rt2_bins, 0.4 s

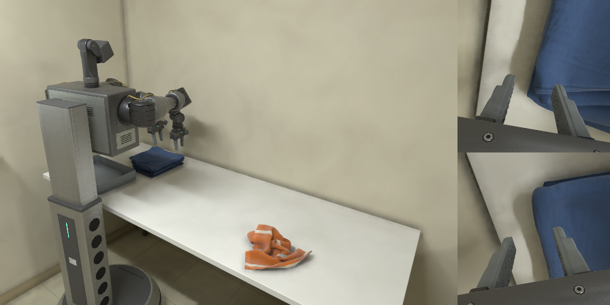R 663 -35 114, 16 5 -98, -98 11 -16, 47. L 683 146 114, 14 -9 -99, -98 11 -15, 45. Base. Camera -994 -1168 850, 84 40 -36, 44 -90 4

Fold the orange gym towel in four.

0 119 129 147 128 128 128 147 119 129 147 128 128 128 150 128 128 128
